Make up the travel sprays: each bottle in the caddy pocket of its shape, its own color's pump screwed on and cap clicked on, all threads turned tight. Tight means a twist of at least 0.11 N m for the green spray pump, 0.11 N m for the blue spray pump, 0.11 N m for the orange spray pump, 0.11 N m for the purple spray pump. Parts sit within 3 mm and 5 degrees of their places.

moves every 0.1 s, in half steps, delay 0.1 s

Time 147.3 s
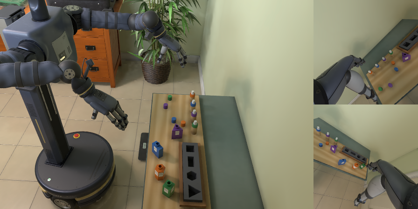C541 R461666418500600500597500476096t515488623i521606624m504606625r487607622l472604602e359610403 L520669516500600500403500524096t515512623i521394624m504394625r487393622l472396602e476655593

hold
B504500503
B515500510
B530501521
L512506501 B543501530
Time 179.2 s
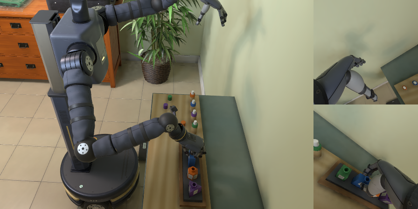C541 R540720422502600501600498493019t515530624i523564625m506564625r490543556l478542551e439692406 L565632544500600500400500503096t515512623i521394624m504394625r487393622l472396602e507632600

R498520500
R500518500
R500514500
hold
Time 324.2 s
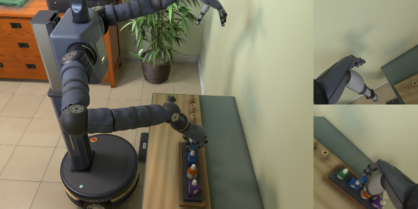C541 R540706422499600500600501508017t515531624i523563625m507563625r490543556l478542551e442641392 L565632544500600500400500503096t515512623i521394624m504394625r487393622l472396602e507631601

hold
R498500502
hold
Rt500508498i500495499m499498499
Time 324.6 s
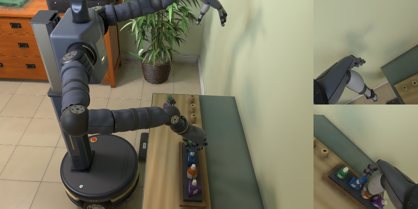C541 R540707422500600500600500508017t516531624i523563625m507563625r490543556l478542551e442641392 L565632544500600500400500503096t515512623i521394624m504394625r487393622l472396602e507631601

R502504500
R502508502502500500500m500498499
R500512502t501507498
R500514500
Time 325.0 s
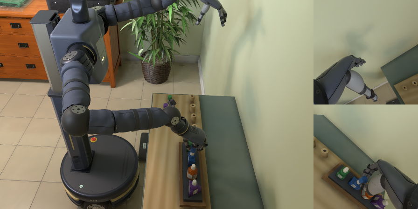C541 R540709422500600501600500508017t515531624i524563625m506563625r490543556l478542551e443642392 L565632544500600500400500503096t515512623i521394624m504394625r487393622l472396602e507631601

R500516500
R500516500500500502500
R500516500
R500512500t501506499i499496499m500498499
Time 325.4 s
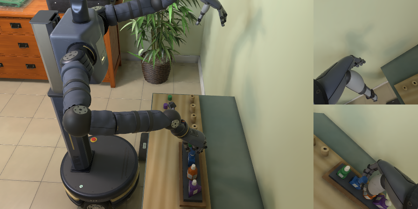C541 R540713422499600501600501508017t515531624i524563625m506563625r490543556l478542551e444642393 L565632544500600500400500503096t515512623i521394624m504394625r487393622l472396602e507631601

R500508500t500502500i500499500m500499500
R500506500t500499500i500501500m500501500
Rt500498500i500502500m500502500
R500500500t500497500i500504500m500504500
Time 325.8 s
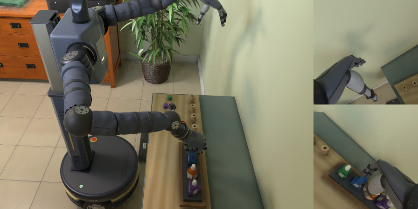C541 R540714422499600501600501508020t515529624i524564625m506564625r490543556l478542551e444642393 L565632544500600500400500503096t515512623i521394624m504394625r487393622l472396602e507631601

R500494500i500503500
R500488500r500499502l500499501
R498482500498500498500i500501500r500498504l500498504
R498478500t500499500r500496505l501497504
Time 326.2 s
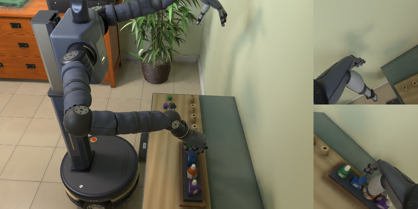C541 R540712422499600500600501508025t515527624i524567625m506567625r490542558l478541552e444642393 L565632544500600500400500503096t515512623i521394624m504394625r487393622l472396602e507631601

R490480502498500498500r500498506l501499505
R482488502r500500504
R477496499r500501503l500500503
R479502498r500500502
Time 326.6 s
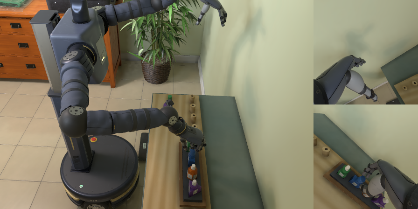C541 R537709422500600499600500508026t515526624i524568625m506567625r490541563l478540557e440643392 L565632544500600500400500503096t515512623i521394624m504394625r487393622l472396602e507631601

R487508499r500500502l500500502
R496514501r500500502
R500518502l501500501
R498522500
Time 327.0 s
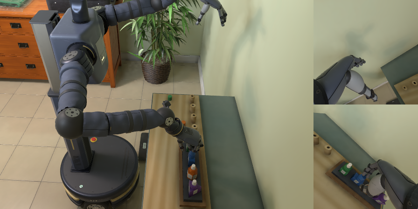C541 R536710422501600499600499508025t515526624i524566625m506566624r490540566l478540559e438644391 L565632544500600500400500503096t515512623i521394624m504394625r487393622l472396602e507630601

R498526498m500502501
R498528498i500503501
R496530499i500504501
Ri500505502m500503502
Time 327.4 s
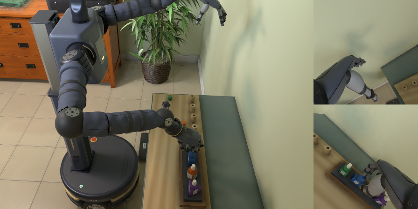C541 R536711422503600500600497508024t515526624i523565624m506566624r490541566l479539559e438644391 L564632544500600500400500503096t515512623i521394624m504394625r487393622l472396602e507631601

R495522497i501506502m500504502
R495514497
R495504497i501506502m501504502
R498496498i501506502
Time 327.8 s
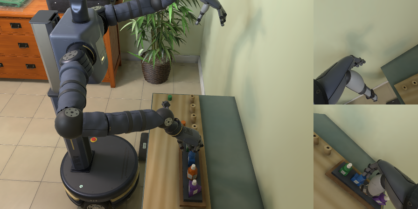C541 R535710422501600500600499508027t515526624i523568625m506569625r490541566l479539559e438644391 L565632544500600500400500503096t515512623i521394624m504394625r487393622l472396602e507631601

R500494500
hold
Ri500497499m500498499
Ri500496499
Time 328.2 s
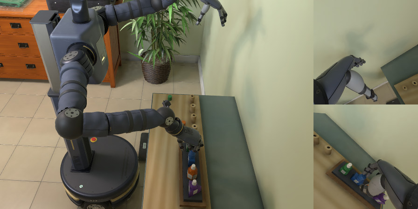C541 R535709422500600499600500508030t515526624i524571627m507570626r490541566l479539559e438644391 L565632544500600500400500503096t515512623i521394624m504394625r487393622l472396602e507631601

R500498500
R500486502
R501474512500502500500t500496500i500503500m499503500
R501476541500508500500
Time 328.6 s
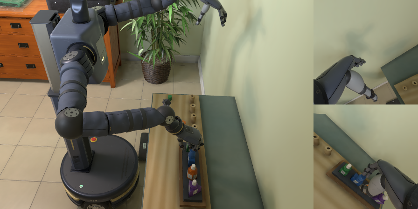C541 R535707423500600499600500507029t515525624i524569626m507569625r490541566l479539559e438643391 L565632544500600500400500503096t515512623i521394624m504394625r487393622l472396602e507630601

R501488569500514500500e532484507
R503506587500516500500m500501500e552478513
R504518595500518500500
R505526597500520500500
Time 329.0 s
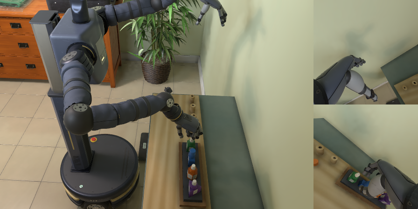C541 R536707441500600499600500495034t514522624i524571626m506572626r490541566l479539559e449640394 L565632544500600500400500503096t515512623i521394624m504394625r487393622l472396602e507631601

R505526597500520500500
R503526598502518500500
R503526598502518500500e593494551
R502528596500520500500
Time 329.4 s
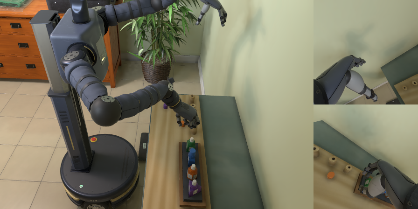C541 R536713462500600500598500481034t514522624i524571626m506572626r490541566l479539559e468638404 L565632544500600500400500503096t515512623i521394624m504394625r487393622l472396602e507630601

R504530593500520500500
R504538583502516500500
R502546567502512502500e563522562
R500544539500508500500
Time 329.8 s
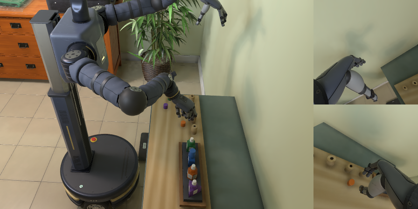C541 R537721481500600500595500469034t514522624i524571626m506572626r490541566l479539559e486642418 L565632544500600500400500503096t515512623i521394624m504394625r487393622l472396602e507630601

R499534515
R498518502
hold
hold
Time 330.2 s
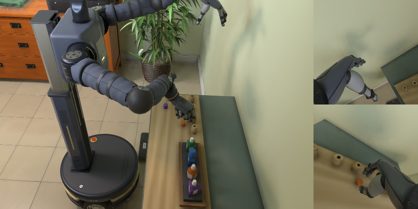C541 R537726483500600500595500468034t514522624i524571626m506572626r490541566l479539559e488645421 L565632544500600500400500503096t515512623i521394624m504394625r487393622l472396602e507630601

hold
R500510502
R498520500
R498528500500500502500
R500528500t501504500i500494500m500495500
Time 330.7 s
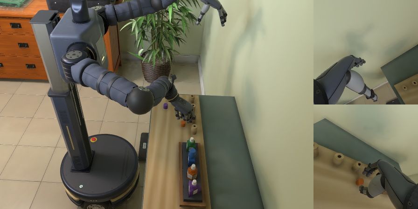C541 R537729483500600500595500468034t514522624i524571626m506572626r490541566l479539559e489647421 L565632544500600500400500503096t515512623i521394624m504394625r487393622l472396602e507630601

R500522500t501505500i500493500
R498516502t500505500i500493500m500494500
R498510502t500504500m500495500
R500506500t500504500
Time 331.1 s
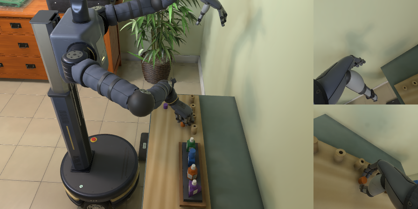C541 R537734483499600500595501468023t515527624i524564626m506566626r490541566l479539559e489650422 L565632544500600500400500503096t515512623i521394624m504394625r487393622l472396602e507630601

Rt500503499i499497499m500498499
Rt501510497i499493498m500495498r500500498l500500498
Rt501515495i499490497m500493497r500500497
Rt501512497i499493498m500494498l501500497
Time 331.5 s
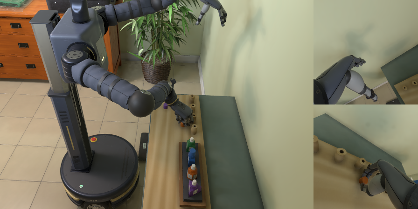C541 R537734483499600500595501468018t515530624i524562625m506563625r490541565l479539558e489650422 L565632544500600500400500503096t515512623i521394624m504394625r487393622l472396602e507630601

R500496500t500508498i499495499m500495498r500500497
R500482500r500500497l501501498
R500462500t500507499i499496499m500496499l500500498e497476495
R500434500t500506499r500500497l500500498e492458492
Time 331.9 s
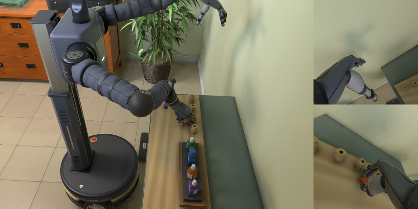C541 R537731483499600500595501468017t515530624i524561626m506563625r490540561l479540555e489647421 L565632544500600500400500503096t515512623i521394624m504394625r487393622l472396602e507630601

R500412498t500506499i499497499m500497499l500500498e487448487
R499402486t501505499i500498499m500498499r500501498l500501498e477446478
R499406467t501504499e465454469
R500438436t500503499m500499499l500501500e447472452
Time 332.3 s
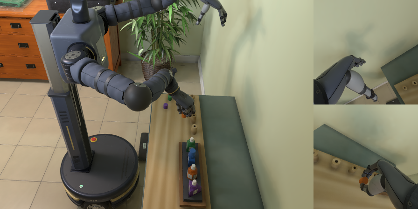C541 R537715482500600500595500468018t515529624i524561625m506563625r490540559l479540553e486639418 L565632544500600500400500503096t515512623i521394624m504394625r487393622l472396602e507630601

R502468407i500498500r499501501l500500501e429494440
R503488393t500504499e421504437
R503496391t501506499m500497500e420508444
R501498391t501507498i499497499m500497499r500500499e419512450
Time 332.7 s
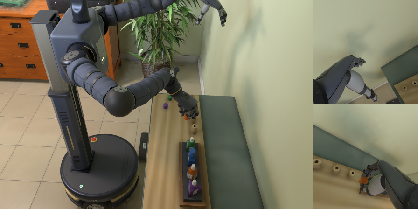C541 R538706460499600500595501468019t515529624i524561626m506564625r490542559l478541554e467636403 L565632544500600500400500503096t515512623i521394624m504394625r487393622l472396602e507630601

R501496393i499496499m500496499r500501498l500500499e424514459
R501498393t500507499i499495499m500495499l500501498e427516467
R503498393i499496499e435518473
R503498393e440514478
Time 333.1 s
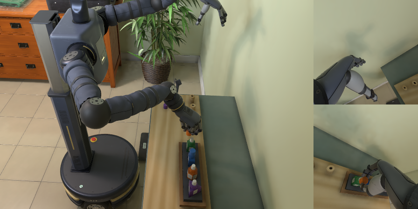C541 R538705436499600500595501468018t515529624i524561626m506563626r490542558l478541552e451640395 L565632544500600500400500503096t515512623i521394624m504394625r487393622l472396602e507631601

R501498393t501506499i499498499m500497499l501500500e445510483
R502498397t501504499m500498499r500499501l501499501
R502502405t501503499i500499500r500499502l501499502
R501510430t500503499m500499499r500499503l500499503
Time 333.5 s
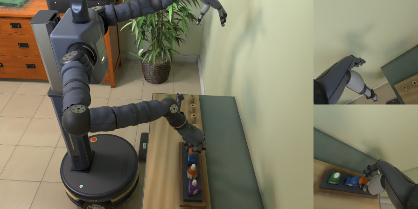C541 R539705413499600500595501468018t515529625i524561625m507563626r490542558l479541552e441642392 L565632544500600500400500503096t515512623i521394624m504394625r487393622l472396602e507631601

R501512457t500502499r500499503l500499503
R500508482r500499503l500499503
hold
Rr500500502
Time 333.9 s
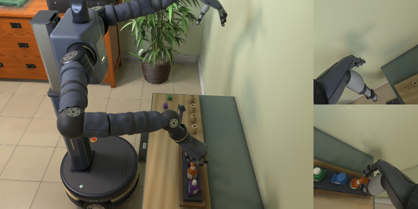C541 R539707405499600500595501468019t515528624i524561626m507563625r490541562l478540556e439643392 L565632544500600500400500503096t515512623i521394624m504394625r487393622l472396602e507631601

Rt500505499r500500501
R500500500t500506499i500498499m500498499r500500499
R502504500502500498500l501500499
R504508501503500497500t500505499
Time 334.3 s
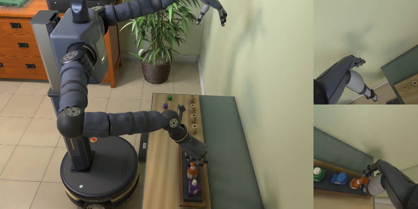C541 R539707405500600500595501468018t515529624i524561626m507563625r490541563l478539557e439643392 L565632544500600500400500503096t515512623i521394624m504394625r487393622l472396602e507631601

R502512502503500497500r500501499l501501499
R502514500
R500516500
R500516500
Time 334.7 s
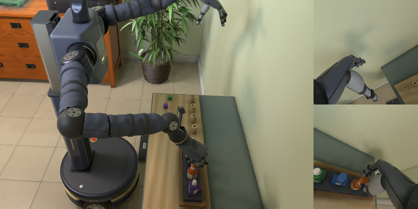C541 R540710405501600502595500468018t515529624i524561626m507563625r490541561l479540556e440644392 L565632544500600500400500503096t515512623i521394624m504394625r487393622l472396602e507631601

R500514500
R500512500t500503500r500500499
R498510500t500501500i500499500m500499500r500500499
R498508500t500499500i500501500m500501500r500500501
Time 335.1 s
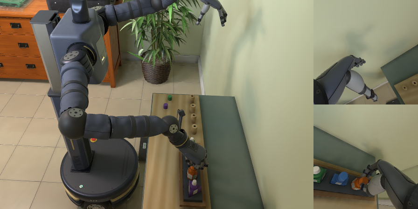C541 R540713405501600502595500468018t515529624i524561625m507563625r490541561l479540556e440644392 L565632544500600500400500503096t515512623i521394624m504394625r487393622l472396602e507631601

R500502500t500498500i500503500m500503500r500500501
R500498500t500497500i500504500m500504500
R500494500
R500488502t500499500i500505500r500500501l500499501
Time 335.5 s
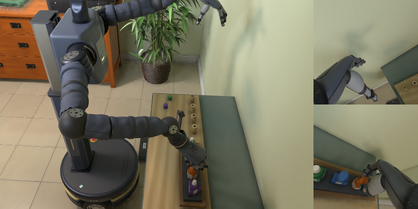C541 R540713405501600502595500468024t515526624i525564626m507567625r490541562l479540556e440644392 L565632544500600500400500503096t515512623i521394624m504394625r487393622l472396602e507631601

R500482502498500500500r500500502l500500502
R498478502494500501500i499502500r500499503l500500502
R490480502r500499503l500500502
R480488504
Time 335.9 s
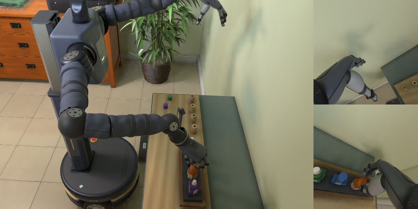C541 R539709405501600500595499468027t515526624i524568626m507568625r490541564l479540558e439644392 L565632544500600500400500503096t515512623i521394624m504394625r487393622l472396602e507631601

R477496507
R479502507l500499501
R486508503
R496514501
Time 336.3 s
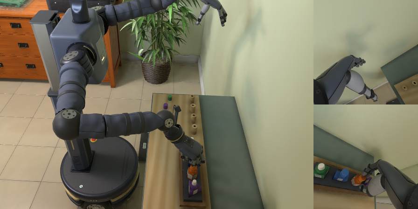C541 R535709406501600499595499468027t515526624i524568626m507568625r490540566l478539559e435645391 L565632544500600500400500503096t515512623i521394624m504394625r487393622l472396602e507631601

R500516500
R498522500i500501500
R498526500
R498528498m500502501
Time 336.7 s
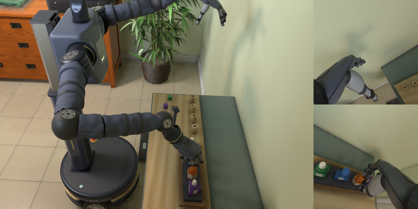C541 R535710407502600499595498468026t515526624i523566625m506566624r490540566l478539559e435645391 L565632544500600500400500503096t515512623i521394624m504394625r487393622l472396602e507631601

R498530498i501503501
Rm500504502
R496522499i501504502
R496514499i501505502
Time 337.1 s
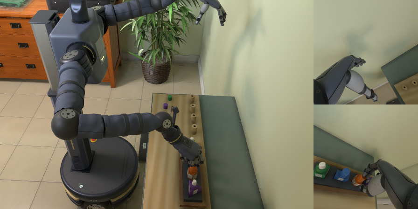C541 R535710407503600499595497468026t515526624i523566625m506566624r490540566l478539559e435645391 L564632544500600500400500503096t515512623i521394624m504394625r487393622l472396602e507631601

R498504498m500505502
R498494498i501504501m500504502
Ri501504501
R500496500i500501500m500501500
